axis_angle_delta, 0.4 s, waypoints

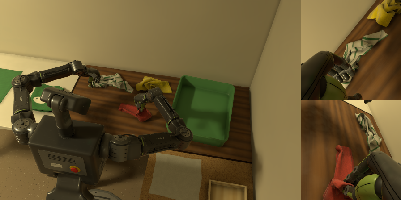R 494 -210 866, 1 0 -100, 58 81 0, 0, tips 15 37 125, 21 51 126, 4 51 126, -13 47 121, -27 49 109. L 593 93 920, 0 0 -100, -94 34 0, 36, tips 15 -22 124, 21 -72 125, 4 -72 125, -12 -73 121, -27 -74 109. Base. Camera -714 -482 2248, 68 12 -72, 19 -98 2

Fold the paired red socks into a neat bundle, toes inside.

right position: 3.4 4.2 -2.4; rotation: 0.00 -0.02 1.00 12.6; gripper: 0.0; thumb: 0.1 1.5 -0.5; index: 0.0 -0.8 -0.2; middle: 0.1 -0.4 -0.2; ring: 0.0 0.0 0.0; little: 0.0 0.1 0.0
left position: 0.0 0.0 0.0; gripper: 3.6; thumb: 0.0 0.0 0.0; index: 0.0 0.0 0.0; middle: 0.0 0.0 0.0; ring: 0.0 0.0 0.0; little: 0.0 0.0 0.0
base: 0.0 0.0 0.0
